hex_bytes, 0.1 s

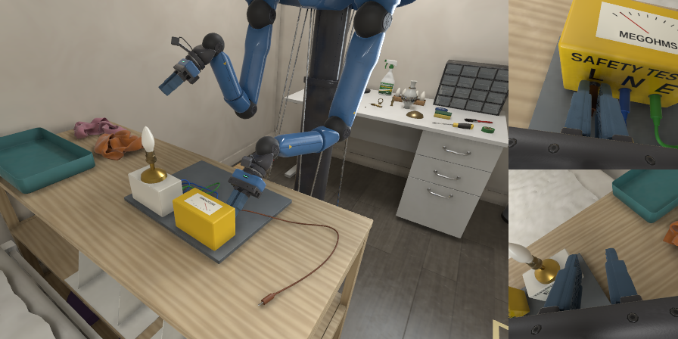R -293 261 997, -70 58 -41, -46 6 88, 31. L -58 526 682, -48 61 -63, -80 0 60, 12. Base. Camera 590, 1 49 87, 100 -2 0

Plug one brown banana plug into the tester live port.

800800800800800800ACB80B80080E800800800FEB800800800
